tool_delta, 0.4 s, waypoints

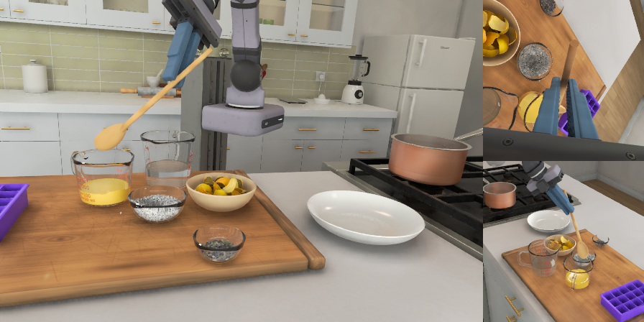R -118 42 661, -16 78 -60, -47 -60 -65, 10. Camera 303, 2 27 96, 100 -6 0

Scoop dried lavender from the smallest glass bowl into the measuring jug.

R544501495508521478490
